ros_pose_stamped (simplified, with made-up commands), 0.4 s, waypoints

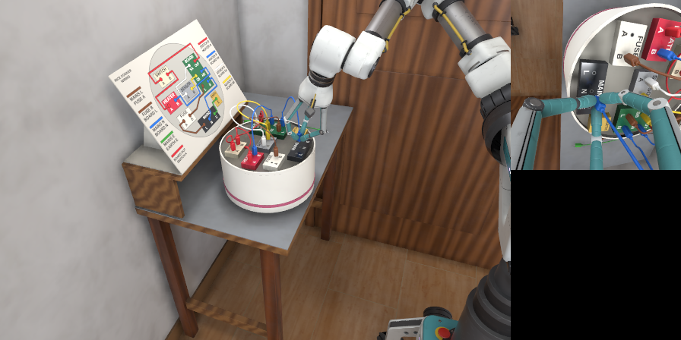R 558 -185 944, 27 -19 -94, 84 -43 33, 6, tips 0 -6 198, 10 6 199, -10 7 198. Base. Camera 339 714 1553, 29 -73 -61, -94 -32 -7
pose: {position: {x: 0.5582, y: -0.1850, z: 0.9437}, orientation: {x: 0.843, y: 0.510, z: 0.067, w: 0.155}}
gripper: {position: 0.0064}
thumb: {thumb_x: 0.0000, thumb_y: -0.0056, thumb_z: 0.1978}
index: {index_x: 0.0098, index_y: 0.0062, index_z: 0.1986}
middle: {middle_x: -0.0096, middle_y: 0.0066, middle_z: 0.1981}
base: {forward: 0.0000, left: 0.0000, turn_left: 0.000}

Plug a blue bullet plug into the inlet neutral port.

pose: {position: {x: 0.5558, y: -0.1844, z: 0.9399}, orientation: {x: 0.845, y: 0.508, z: 0.083, w: 0.144}}
gripper: {position: 0.0028}
thumb: {thumb_x: -0.0010, thumb_y: -0.0032, thumb_z: 0.1965}
index: {index_x: -0.0106, index_y: 0.0004, index_z: 0.1908}
middle: {middle_x: 0.0101, middle_y: 0.0030, middle_z: 0.1913}
base: {forward: -0.0001, left: 0.0002, turn_left: 0.000}
